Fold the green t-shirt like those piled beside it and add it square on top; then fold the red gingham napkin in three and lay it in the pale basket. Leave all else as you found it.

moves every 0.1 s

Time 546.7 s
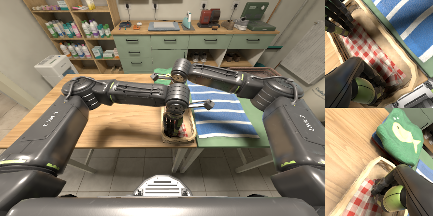C550 R517611357502596473495527596000t513544622i523551626m503551626r488551622l472553609e587558314 L518612310498589454497453412000t513457623i522449626m503450625r487449621l473447609e441561319 E500550

R500511498t502506498i499495498m501497498r500496500l500496500 L499509499t501498500i500505499m501504500r500504500l500503501
R500507499t503519492i498488495m501493496 L499506499t502486495i499511496m501507498l500504500
R499503501t505529485i497482492m501490495 L499503499t504474488i497518492m501510495
R499500503t505528485i496483492m501490495 Lt505468483i496519491m501511494
R500499503i497484492
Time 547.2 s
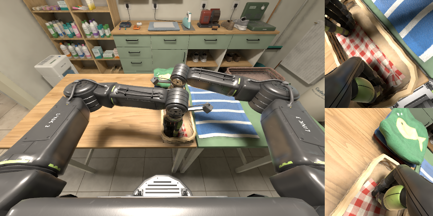C550 R517614358502596473495527596000t512549621i521547625m503551626r488547622l472549609e586560314 L519615310498589454497454411000t512454622i521454624m503452626r487453621l473451609e441562319 E500550

R500499504t507527486i498483491m501490494 Li498517491
R499499504 Lt507471484i497517491
R499499504501500500500i499484492
R500499504
R500499504i498484492
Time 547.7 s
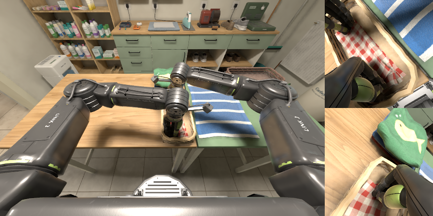C550 R517614360502596473495527596000t512551621i521547624m502552626r488547622l472549609e586560314 L519615310498589454497454411000t513453622i522454624m506451626r487453621l474451609e442562319 E500550

R500499503
R500500503501500500500
R499500504
R499499503
R499499502
